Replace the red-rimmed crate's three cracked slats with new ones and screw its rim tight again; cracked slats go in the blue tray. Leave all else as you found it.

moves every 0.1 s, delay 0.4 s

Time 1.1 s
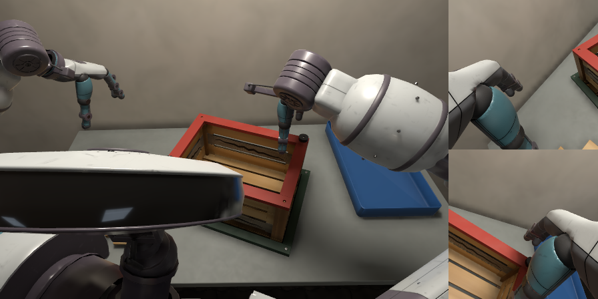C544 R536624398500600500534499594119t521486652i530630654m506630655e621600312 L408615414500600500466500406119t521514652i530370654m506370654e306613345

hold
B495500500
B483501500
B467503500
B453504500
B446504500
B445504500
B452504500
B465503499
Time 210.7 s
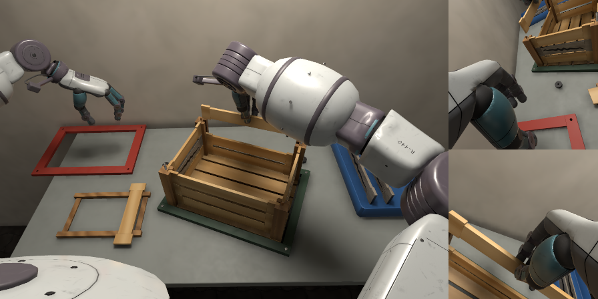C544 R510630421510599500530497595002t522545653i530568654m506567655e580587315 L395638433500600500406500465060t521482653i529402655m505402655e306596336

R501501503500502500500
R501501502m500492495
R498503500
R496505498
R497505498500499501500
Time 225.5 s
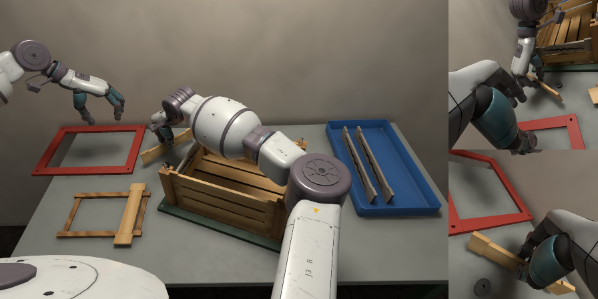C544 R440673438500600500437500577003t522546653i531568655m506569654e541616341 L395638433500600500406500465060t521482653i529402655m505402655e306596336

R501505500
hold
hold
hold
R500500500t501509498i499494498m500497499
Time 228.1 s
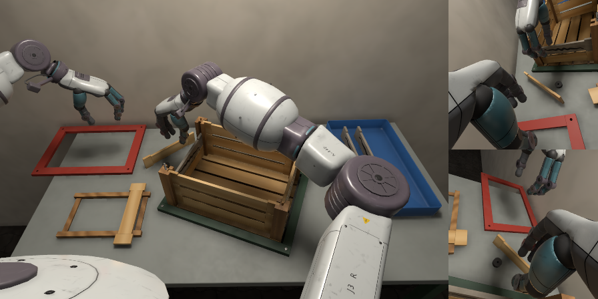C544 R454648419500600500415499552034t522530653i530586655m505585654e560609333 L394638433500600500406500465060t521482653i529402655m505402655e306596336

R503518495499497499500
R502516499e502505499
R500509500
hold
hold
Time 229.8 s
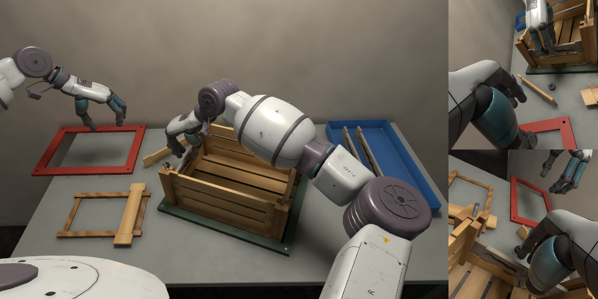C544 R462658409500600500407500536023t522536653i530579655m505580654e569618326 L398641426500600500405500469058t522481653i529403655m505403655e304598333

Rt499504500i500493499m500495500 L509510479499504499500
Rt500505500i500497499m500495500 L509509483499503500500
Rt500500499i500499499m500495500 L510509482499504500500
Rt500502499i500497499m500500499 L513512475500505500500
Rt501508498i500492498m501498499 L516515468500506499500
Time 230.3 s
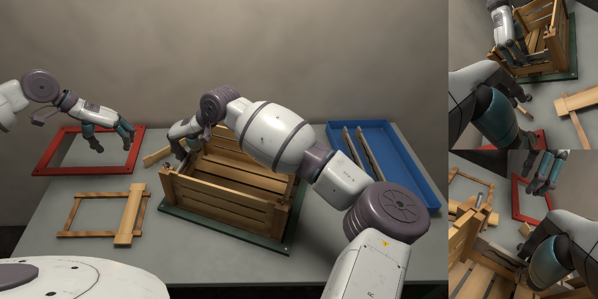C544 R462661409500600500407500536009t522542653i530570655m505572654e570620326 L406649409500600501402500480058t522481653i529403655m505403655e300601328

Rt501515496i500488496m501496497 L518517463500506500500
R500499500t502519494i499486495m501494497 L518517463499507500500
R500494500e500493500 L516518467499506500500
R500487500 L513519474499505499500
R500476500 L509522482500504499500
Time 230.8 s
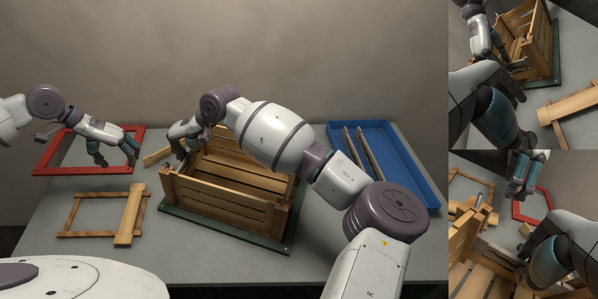C544 R462661409500600500407500536005t521544653i530568655m506569654e570620326 L412655396500600500401500488058t522481653i529403655m505403655e298603326

R500468500 L505524489
R500462500e498479502 L502520496e500507501
R501463500e498478502 L500514499
R501463500e497479502 L500507500
R501463501e496481502 L500502500
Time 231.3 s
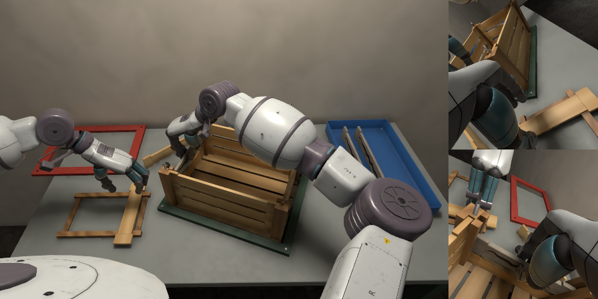C544 R462658409500600500407500536003t521545653i529568655m506569654e570617326 L418664382500600500400500497058t522481653i529403655m505403655e298605325

R501462501e495480502
R502466500500501500500e498482500
R508474501500504500500e503485497
R516483502500507500500e510487492
R528494503500513500500
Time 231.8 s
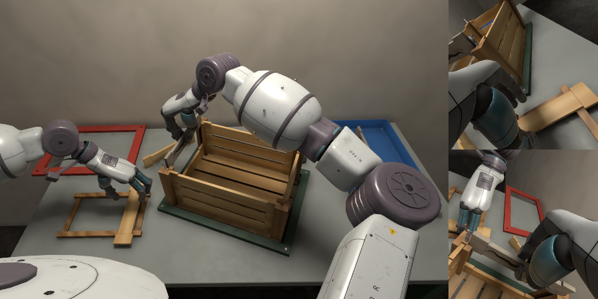C544 R462639409500600500407500536003t521545653i529568655m506569654e568606327 L419672380500600500400500498058t522481653i529403655m505403655e298607325

R539502503500518500500
R548507504500522500500
R553505506500524500500e534493471
R555504506500526500500
R555502505500526500500
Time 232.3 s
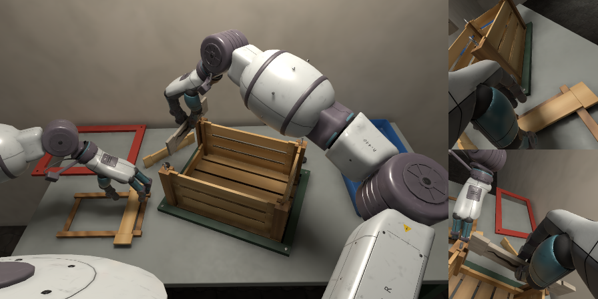C544 R467625409500600500410500543003t521545653i529568655m506569654e572599324 L419671380500600500400500498058t522481653i529403655m505403655e298606325

R554503505500526500500
R554502506500526499500e523491473
R554503505500525499500e520490475
R554501505500525499500e517493478
R555503505500526499500e514495481
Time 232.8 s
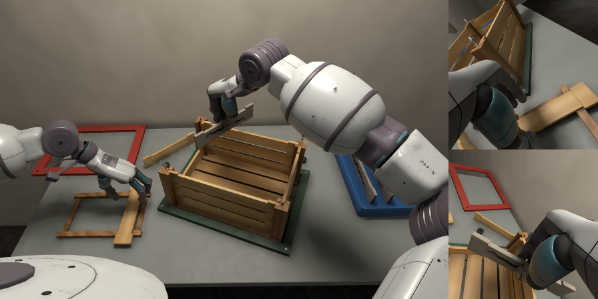C544 R496627411499600500439499579003t521545653i529568655m506569654e588597309 L419672380500600500400500498058t522481653i529403655m505403655e298606325

R555501506500526499500e512493482
R554502506500526499500
R554502505500526499500
R554502506500526499500
R554502506500525499500e504496492
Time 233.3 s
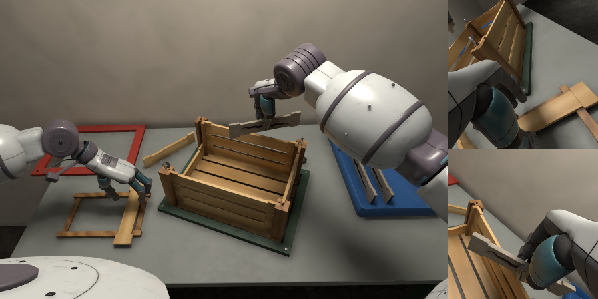C544 R524629413499600500482500598003t521545653i529568655m506569654e598594296 L419672380500600500400500498058t522481653i529403655m505403655e298607325

R554502506500525499500e503495494
R555502506499526499500e501495497
R554502506499526499500e499495500
R554502506500526499500
R554503506500526499500
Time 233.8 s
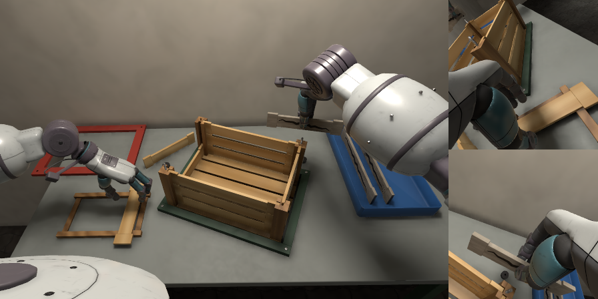C544 R553630415499600500528500596003t521545653i529567655m506569654e602592289 L419672380500600500400500498058t522481653i529403655m505403655e298607325

R554503506499526499500
R554503506499526498500e492497511
R553506506499525498500e492498511
R553510506500525499500e491501514
R551516506500524499500e490505515
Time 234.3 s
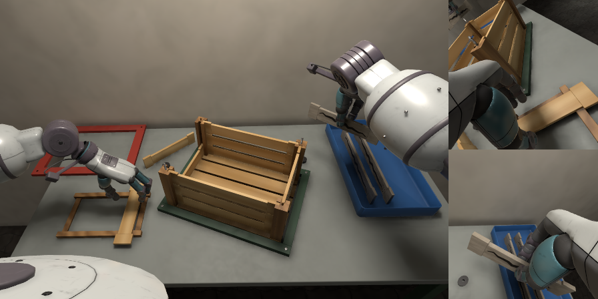C544 R582631417499600500569501573002t521545653i529567655m506569654e603591288 L419672380500600500400500498058t522481653i529403655m505403655e298606325

R547525505499523499500e489511517
R542532505499521499500e488514519 Le500499501
R536540505499518499500e488516518
R531542504500515498500
R523545502500511498500
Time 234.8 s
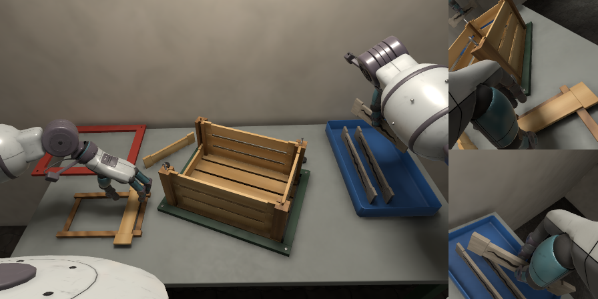C544 R610635419499600500594501535002t521545653i529567655m506569654e599592294 L419671380500600500400500498058t522481653i529403655m505403655e298607325

R514539502500507499500
R506525502
R501509501500501500500
hold
hold
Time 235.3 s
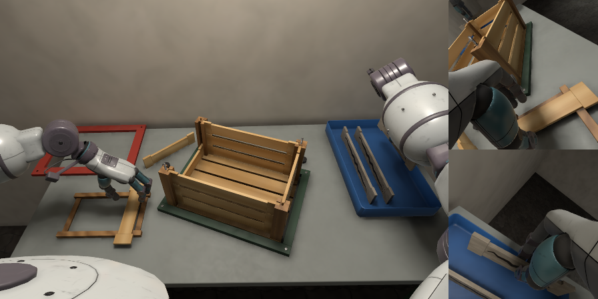C544 R628652420499600500600501506002t521545653i529567655m506569654e594601303 L419672380500600500400500498058t522481653i529403655m505403655e298607325

Rt503517494i500486494m500495498
hold
R500501500
R500501500
hold
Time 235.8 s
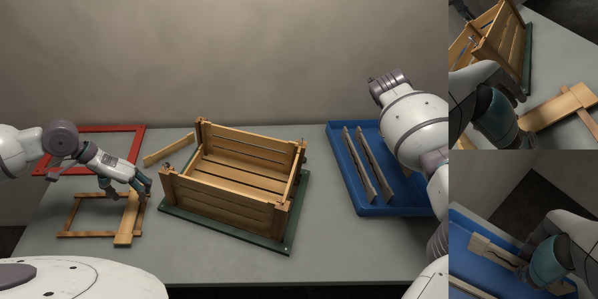C544 R630661421499600500600501501002t521545653i529567655m506569654e593604304 L419671380500600500400500498058t522481653i529403655m505403655e298607325

hold
R500506500
R500511500
R501510500
hold
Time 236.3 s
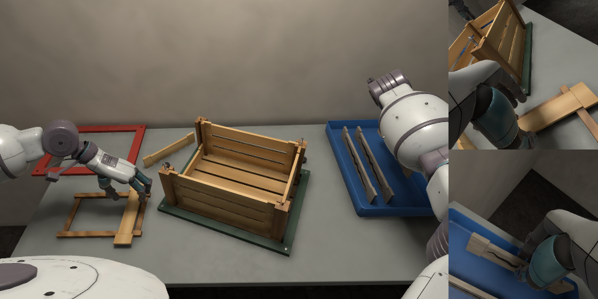C544 R631661421499600500600501502003t521545653i530567655m506569654e593604304 L419672380500600500400500498058t522481653i529403655m505403655e298607325

R500500500
hold
hold
hold
R500499500t504518494i499487495
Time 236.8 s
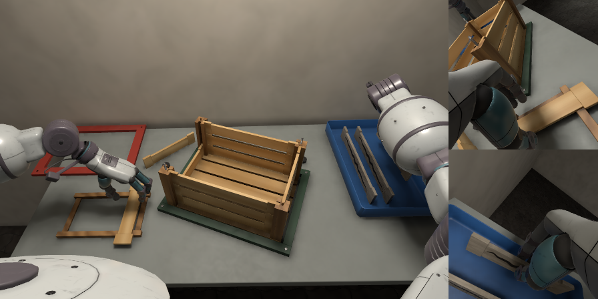C544 R631664421499600500600501502003t521545653i530567655m506569654e593606305 L419672380500600500400500498058t522481653i529403655m505403655e298607325

hold
hold
hold
R500504500500501499500 L500505500
R500510500 L501511500
R500517500500501498500e499504501 L501518500
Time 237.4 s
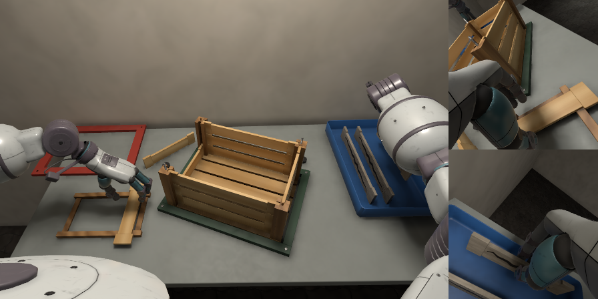C544 R631664421499600500600501502003t522545653i531567655m506569654e593606305 L419672380500600500400500498058t522481653i529403655m505403655e298607325

R500520500501502498500 L501521501
R500521500501502498500 L500519500500501500500
R500520500500502498500 L500514500
R500516500 L500507500
R500510500 L500502500
R500505500
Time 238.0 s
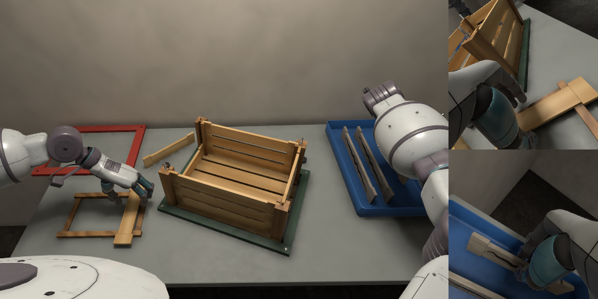C544 R631670421502600500600498500003t522545653i531567655m506569654e593608305 L419678380500600500400500498058t522481653i529403655m505403655e298607326

hold
hold
hold
Rt502509498i499493498m500497499 Lt500497500i500504500m500504500
Rt500499500i500499500m500499500 Lt500495500i500506500m500505500
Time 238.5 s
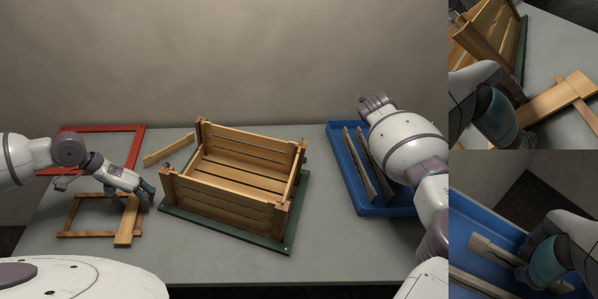C544 R631677421504600500600496498003t522545653i531567655m506569654e592612306 L419682380500600500400500499058t522481653i529403655m505403655e299607327

Ri500501500m500501500 Li500506500m500505500
Lt500496500i500506500m500499500
Rt500500499i500501500m500502500 Lt500496500i500506500
Ri500501500 Li500506500
Rt500495500i500505500m500505500 Lt499496500i500501500
Rt500491500i500513499m500508500 Lt499496500
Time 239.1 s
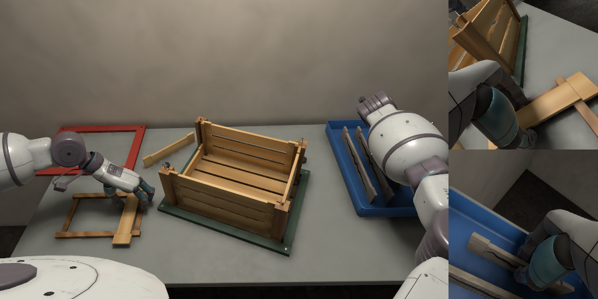C544 R631677421504600500600496498006t521542653i531568655m506570655e592612306 L419682380500600500400500499049t522477653i529409655m505407655e299607327

Rt500489500i500513499m500511500 Lt500496500
Rt500489500i499513499m500511500 Lt500496500
Rt500494500i499507500m500508500 Lt500496500
Rt500498500 Lt500498499i500504499m500502499
Lt501492498i500509498m500504499
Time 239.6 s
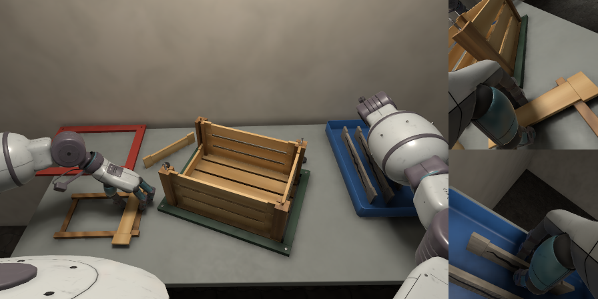C544 R631677421504600500600496498019t521537653i531577655m506576654e592612306 L419682380500600500400500499043t521472653i529413655m505404655e299607327

Lt501486497i500513497m501506499
L500497500t502484496i500513497
R500501500 L500490500i500513497m500504499
R500497500 L501480500t502484496i500514497
R500491500 L501469500
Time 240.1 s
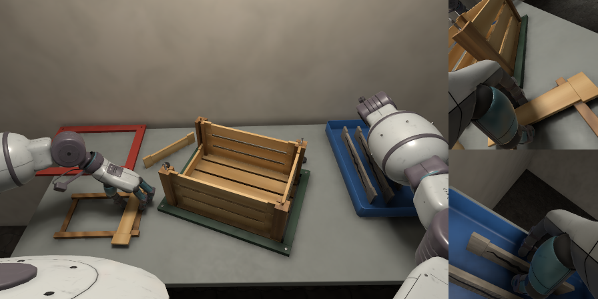C544 R631677421504600500600496498036t521529653i530586654m506586655e592612306 L419682380500600500400500499039t521469653i530414655m505407654e299607327

R500482500 L500462500
R500474499e501485499 L500458500
R498466500 L500458500
R495459500500499501500 L500458501
R489456501500497502500 L500458501t503485497
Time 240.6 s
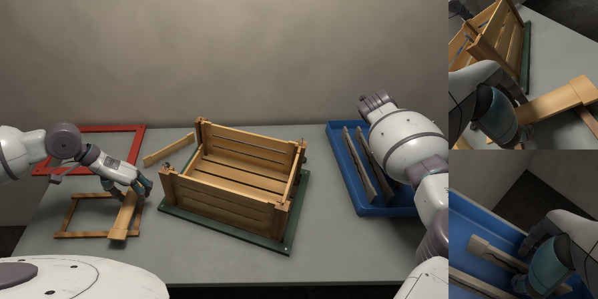C544 R631675421504600500600496498036t521529653i530586654m506586655e592611306 L420672380500600500400500499036t520468652i530414655m506410653e298606326

R484452501499496502500e500476496 L501458500
R480450501499495502500e499475497 L503459502500499500500
R480448500499495502500e498474497 L506461505500497499500
R480448501499495503500e495475500 L515465511501493497500
R480448501499495503500e494475501 L525472517502488494500e508486511
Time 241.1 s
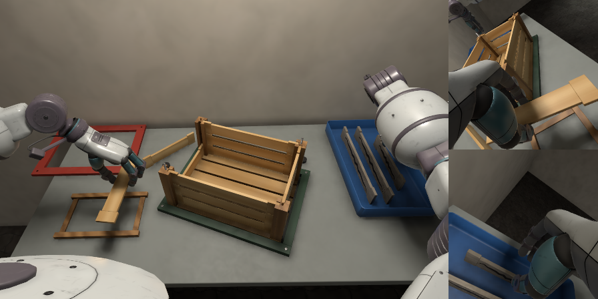C544 R628655421502600501600498501036t521529653i530586654m506586655e593603305 L420650380500600500400500499036t520468653i530414655m506410653e298603325

R479450501499495503500e492476502 L534478523503484492500e510490515
R477453501499494502500e492477502 L539484526504482490500
R473452502499493503500 L542485529505481489500
R467457501498492504500 L543486528506480488500t504484497
R461465501498491504500 L543487527507480487500
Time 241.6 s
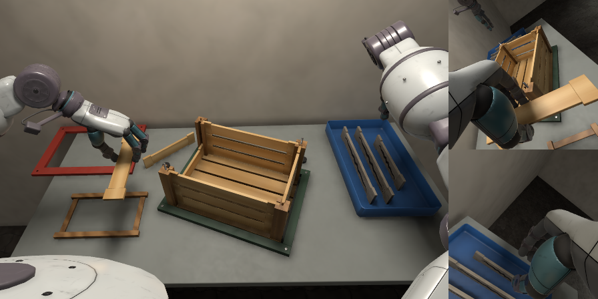C544 R617628421498600499600502510036t521529653i530586654m506586655e591589304 L428632385506600502401506486036t521468653i530414655m506410653e301596329

R455474502497489505500 L542489527509482486500
R455483502497489505500e491490505 L540492526511484486500e517494519
R456492502497489505500e493493504 L537494522512486486500e516500519
R459497501497490504500e494497504 L534496520512488487500e517506521
R460499501498490504500e495500505 L533496519512489487500
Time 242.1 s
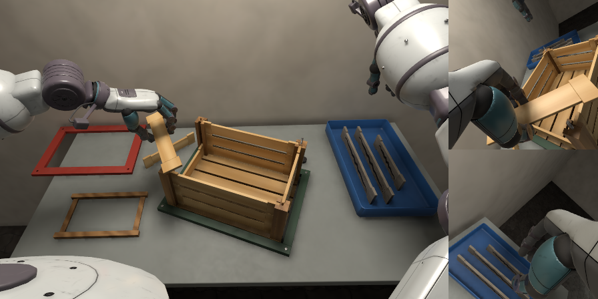C544 R600607422493600496597508524036t521529653i530586654m506586655e587579306 L451624400522596515415527455036t522468653i530414655m506410653e309589338

R461500502498490505500e494500506 L532499518513490487500
R461500502497490505500 L532500518514490486500
R458500502497490505500 L533501519516490485500
R454501502497489505500 L534501521517490484500
R451501502497488505500e488500510 L535502521518490484500
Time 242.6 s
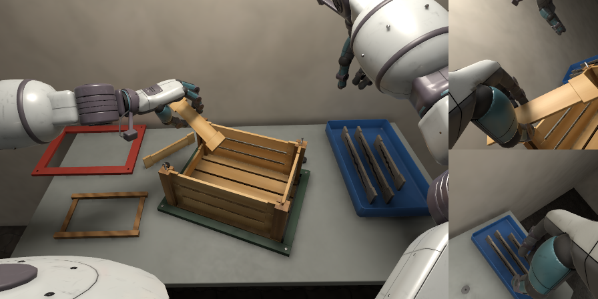C544 R577603423487599490590516541036t521529653i530586654m506586655e583576308 L470620412537584539436554445036t522468653i530414655m506410653e319589349

R448501502497488506500e485500513 L534503520518490485500e544531532
R446501502497487506500e483499514 L529504516516491487500e541518527
R445502502496487506500 L520502511512494491500e530508518
R445503501496487505500 L511502505507497495500e517505510
R445504501496487505500
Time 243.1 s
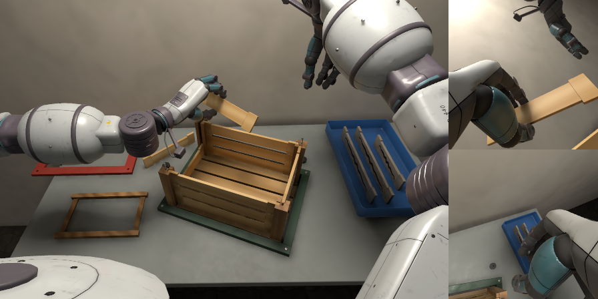C544 R556603425482597483579525556036t521529653i530586654m506586655e578577313 L486618422547561564461579453036t522468653i530414655m506410653e335603364

R447507502496487505500
R452506503497488505500
R463506501497491504500
R476504500498494502500
R488502500499497501500
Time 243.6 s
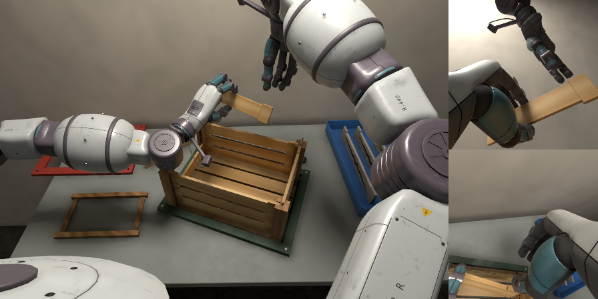C544 R524605426478593470559537572036t521529653i530586654m506586655e568578322 L495618427548542577477591464036t522468653i530414655m506410653e348608372

R495501500
hold
hold
R501500500500500501500
R500504499500500502500t500504500i500497500m500496500e505501497
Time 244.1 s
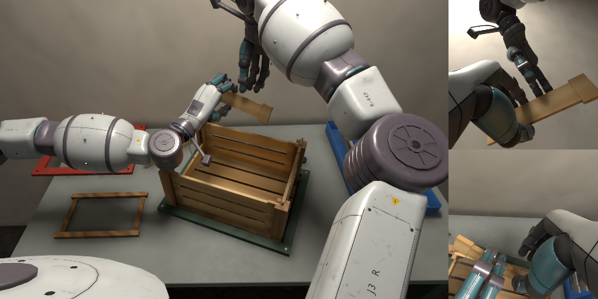C544 R510607427479591464549542577036t521529653i530586654m506586655e560580328 L495618427548542577477591464036t522468653i530414655m506410653e348608372

R500510496501500503500t500505500i500495500m500495500
R499517493501500504500m500495500
R499522491501500505500t500503500i500495500m500495500
R499519492501500505500t500503500i500495500m500495500
R499514495501499504500i500495500m500495500
R499507497t500503500i500495500m500495500
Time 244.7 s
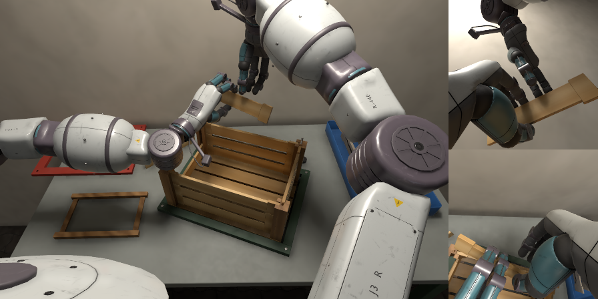C544 R509609426476590465547543577031t521532653i530584655m506583655e562581327 L495618427548542577477591464036t522468653i530414655m506410653e348608372

Rt500503500i500495500m500495500 Lt502484496i499514497m501502500
Rt500503500i500495500m500495500
Rt500504500i500495500m500495500
Rt500504500i500495500m500495500
Rt500504500i500495500m500495500
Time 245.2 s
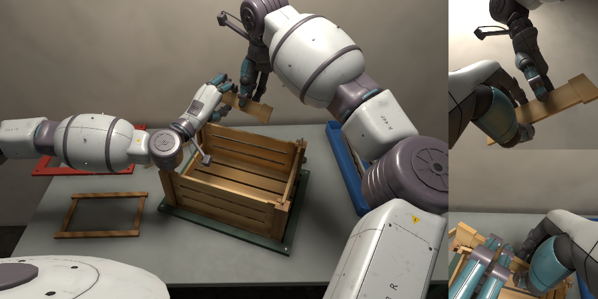C544 R509617423470589466544544578019t522536653i530576655m506576655e569589324 L495618427548542577477591464036t522468653i530414655m506410653e348608372

Rt500504500i500494500m500495500
Rt500499500i500497500m500499500
Rt500506498i500496498m500498498
Rt501513496i500493496m500497497
Rt501518494i500490495m500495497
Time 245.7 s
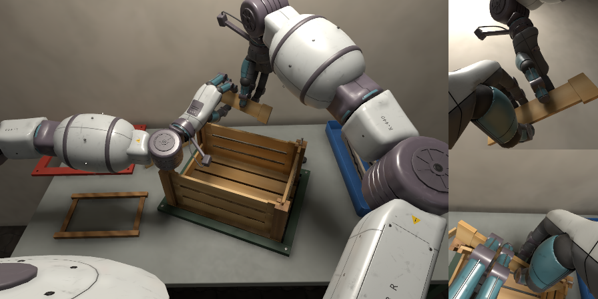C544 R509617423470589466544544578006t522542653i530569655m506568655e569589324 L495618427548542577477591464036t522468653i530414655m507410654e348608372

hold
Ri499489496m500494498 Lt502488497i499511497
Lt501496499i500504499m500501500e500496500
L499500499t500501500i500499500m500499500e502492500
Le502490500
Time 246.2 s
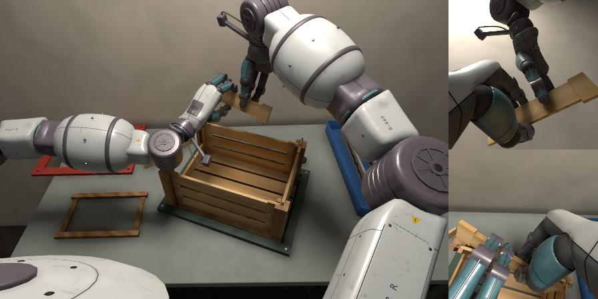C544 R509617423470589466544544578003t522543653i530567654m506567654e569589324 L495618427548542577477591464036t521468653i530413655m507410654e348608372

L499499498i500499500m500499500
L496496494t500501500m500499500e498493498
Re501497500 L493494488t500503500i500497500m500497500e494494496
L488489480t500509500i500492500m500493500e487492492
L484485475499500500500t500511500i500490499m500490500e483491489
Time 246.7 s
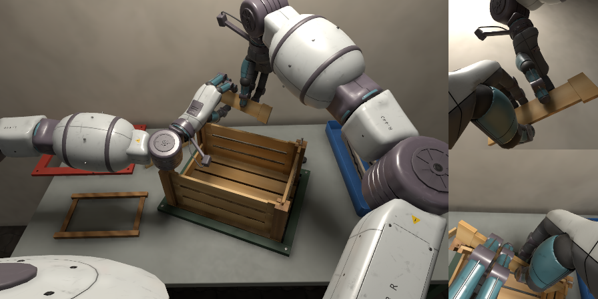C544 R509617423470589466544544578002t521543652i529567654m505566654e569589324 L495618427548542577477591464039t522469653i530412655m507409654e348605372

L477487477496501502500t500510500
R499501500 L472492484493502506500m499496500
R495500500501496500500 L463496496487504510500i500499500m499500500
R490500499503490500500 L457502504483506513500m500502500e452484460
R485501497504485499500 L455503508481507514500i500501500e457486460
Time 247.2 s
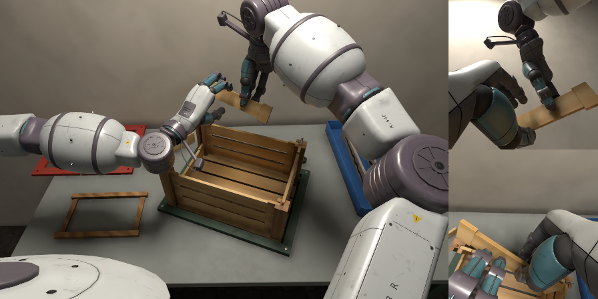C544 R509617423470589466544544578002t521544652i529567654m505566654e569587324 L490614420548543577477591464053t521477653i530404655m506402654e343601369

R482501496505481498500 L458504509482507513500m500502500e467485465
R480501496506480499500 L462504509483507512500e475483470
R482501496506480500500 L463506509484506512500
R483501497505481500500 L463506509485506511500
R481501496506480500500 L462507509486507511500
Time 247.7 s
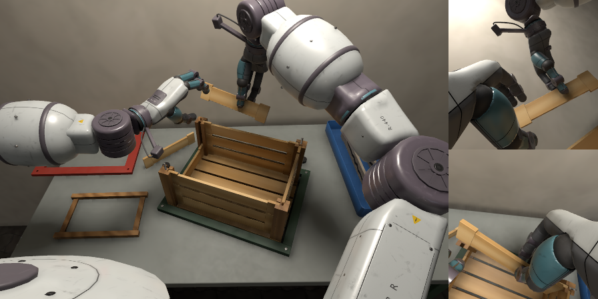C544 R505617422475591466534541585002t521544652i529567654m505566654e569588324 L471614418543567561458574448062t521483653i530401654m506400654e322594353

R479501495506478500500 L459509510487507511500e490494485
R478501495506477501500 L457511510488508512500
R479501496506478501500 L453515510488510512500
R480502495506479501500 L450516511489511511500
R482501495506480501500e500507501 L449518511491512510500
